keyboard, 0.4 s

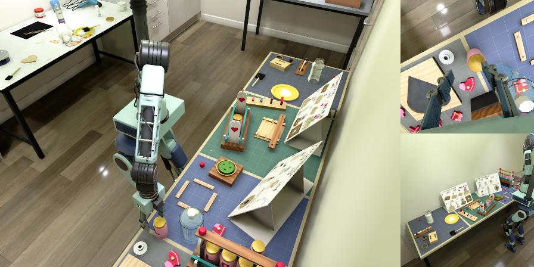R -166 995 560, -1 100 -1, 62 1 78, 66. Base. Camera 1141, 1 70 72, 100 -1 0

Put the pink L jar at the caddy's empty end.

> d14 f14 w16 q2
